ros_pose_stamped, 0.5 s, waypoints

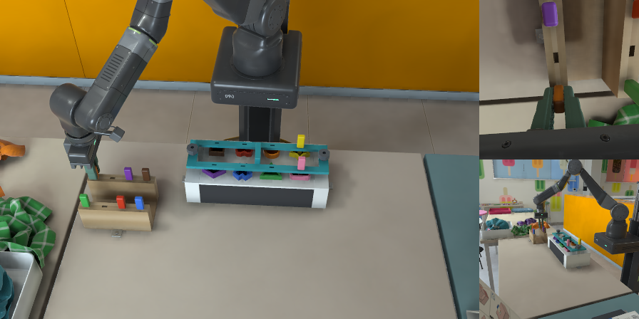R 552 -358 100, -1 0 -100, 100 5 0, 11. Base. Camera 1396 104 1125, -67 -8 -74, -11 99 0
pose: {position: {x: 0.5515, y: -0.3585, z: 0.0995}, orientation: {x: -0.688, y: -0.726, z: 0.000, w: 0.003}}
gripper: {position: 0.0110}
base: {forward: 0.0000, left: 0.0000, turn_left: 0.000}

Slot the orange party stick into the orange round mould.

pose: {position: {x: 0.5485, y: -0.3479, z: 0.2164}, orientation: {x: -0.688, y: -0.726, z: 0.000, w: 0.003}}
gripper: {position: 0.0071}
base: {forward: -0.0002, left: 0.0001, turn_left: 0.000}
